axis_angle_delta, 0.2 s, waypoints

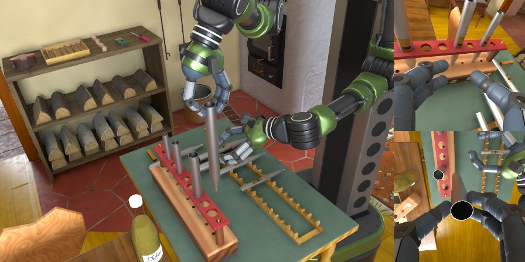R 562 255 387, -6 -2 -100, -98 -20 6, 17, tips 0 -17 145, 12 18 147, -12 17 146. L 505 164 184, 83 -28 -47, -23 -96 16, 28, tips 0 23 145, 12 -22 147, -12 -22 146. Base. Camera 781 863 767, -24 -79 -56, -93 35 -8

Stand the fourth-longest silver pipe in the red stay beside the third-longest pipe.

right position: 0.9 4.1 0.6; rotation: 0.05 -0.02 1.00 10.1; gripper: 0.3; thumb: 0.0 1.7 -0.7; index: 0.0 -1.5 -0.5; middle: 0.0 -1.1 -0.4
left position: 1.3 -4.5 -1.7; rotation: 0.04 0.97 0.26 13.6; gripper: 2.9; thumb: 0.0 0.1 0.0; index: 0.0 -0.1 0.0; middle: 0.0 -0.1 0.0
base: 0.0 0.1 0.0
